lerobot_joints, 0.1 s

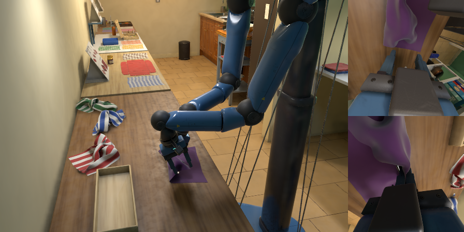R joints -36 1 87 -13 -70 -51, 452 -6 835, 36 0 -93, 93 0 36, 7. L joints -11 13 80 4 -112 -79, 430 136 876, -34 0 -94, -94 0 34, 55. Torso joints 792. Base. Camera 647 1065 1540, -18 -89 -42, -98 21 -2
{"right_j1.pos": -35.8, "right_j2.pos": 0.9, "right_j3.pos": 86.6, "right_j4.pos": -13.1, "right_j5.pos": -70.3, "right_j6.pos": -51.4, "right_grip.pos": 8, "left_j1.pos": -10.6, "left_j2.pos": 12.5, "left_j3.pos": 79.8, "left_j4.pos": 3.7, "left_j5.pos": -111.9, "left_j6.pos": -78.9, "left_grip.pos": 58, "t1.pos": 792.3, "forward.pos": 0.0, "left.pos": 0.0, "turn_left.pos": 0.0}

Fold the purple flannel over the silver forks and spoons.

{"right_j1.pos": -33.7, "right_j2.pos": 4.3, "right_j3.pos": 83.3, "right_j4.pos": -8.7, "right_j5.pos": -75.5, "right_j6.pos": -54.8, "right_grip.pos": 5, "left_j1.pos": -10.6, "left_j2.pos": 12.6, "left_j3.pos": 79.8, "left_j4.pos": 3.7, "left_j5.pos": -111.9, "left_j6.pos": -78.9, "left_grip.pos": 58, "t1.pos": 792.3, "forward.pos": -0.1, "left.pos": 0.0, "turn_left.pos": 0.0}
